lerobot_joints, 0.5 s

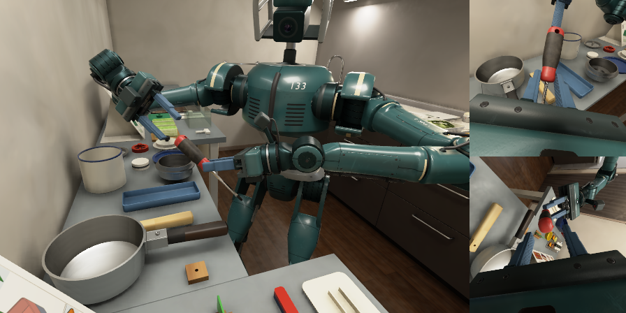R joints 66 57 -41 106 124 -80 32, 425 -152 1103, -2 82 -57, -30 54 79, 52. L joints 80 47 -89 122 -100 13 -12, 420 -37 1029, 25 -93 -25, -96 -19 -22, 25. Torso joints 355. Base. Camera 859 244 1280, -82 -41 -40, -47 88 3
{"right_j1.pos": 66.0, "right_j2.pos": 56.6, "right_j3.pos": -40.8, "right_j4.pos": 105.5, "right_j5.pos": 123.6, "right_j6.pos": -80.4, "right_j7.pos": 31.8, "right_grip.pos": 47, "left_j1.pos": 80.2, "left_j2.pos": 46.9, "left_j3.pos": -88.7, "left_j4.pos": 122.2, "left_j5.pos": -99.5, "left_j6.pos": 13.4, "left_j7.pos": -12.4, "left_grip.pos": 23, "t1.pos": 354.9, "forward.pos": 0.0, "left.pos": 0.0, "turn_left.pos": 0.0}

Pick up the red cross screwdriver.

{"right_j1.pos": 65.6, "right_j2.pos": 56.5, "right_j3.pos": -41.1, "right_j4.pos": 105.9, "right_j5.pos": 123.1, "right_j6.pos": -79.8, "right_j7.pos": 31.9, "right_grip.pos": 47, "left_j1.pos": 80.5, "left_j2.pos": 47.8, "left_j3.pos": -89.4, "left_j4.pos": 121.4, "left_j5.pos": -87.7, "left_j6.pos": 11.4, "left_j7.pos": -25.4, "left_grip.pos": 0, "t1.pos": 356.0, "forward.pos": 0.0, "left.pos": 0.0, "turn_left.pos": 0.0}
